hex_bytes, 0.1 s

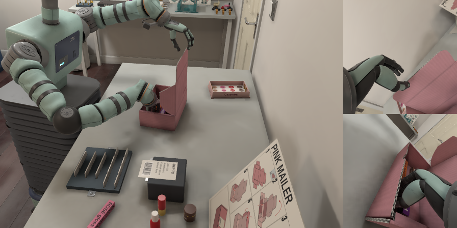R -68 711 1026, 1 100 1, 45 -1 89, 15, tips 13 12 104, 17 40 103, 3 39 104. L 52 417 1070, 27 96 -7, -93 28 24, 28, tips 13 -19 105, 18 -60 106, 3 -59 105. Base. Camera 726, 1 56 83, 100 -1 0

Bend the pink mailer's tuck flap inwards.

7FE7F5801800800800FFF80682D7E67FC7E97F9800800800811812820800800800AF57FF7EC80080081780A800800800800800800
